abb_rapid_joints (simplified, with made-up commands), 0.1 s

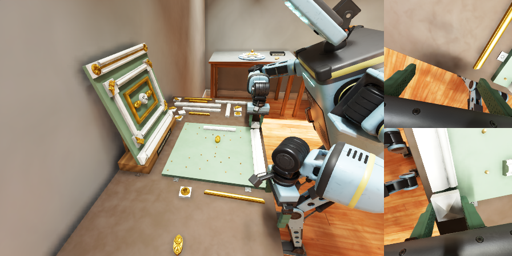R joints 93 34 -88 131 70 -95 5, 329 -103 52, 0 0 -100, 100 3 0, 44. L joints 135 103 -117 132 -98 87 -138, 299 452 97, 0 0 -100, 19 -98 0, 110. Torso joints 421. Base. Camera 441 850 623, 22 -81 -54, -97 -24 -5
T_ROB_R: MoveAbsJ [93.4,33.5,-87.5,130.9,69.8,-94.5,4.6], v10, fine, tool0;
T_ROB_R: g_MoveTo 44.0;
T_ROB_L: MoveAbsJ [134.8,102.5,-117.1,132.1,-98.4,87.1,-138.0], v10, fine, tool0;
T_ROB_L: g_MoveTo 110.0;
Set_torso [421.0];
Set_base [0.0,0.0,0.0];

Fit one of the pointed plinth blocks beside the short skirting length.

T_ROB_R: MoveAbsJ [92.8,33.9,-87.6,130.2,69.6,-93.7,3.6], v40, fine, tool0;
T_ROB_R: g_MoveTo 33.6;
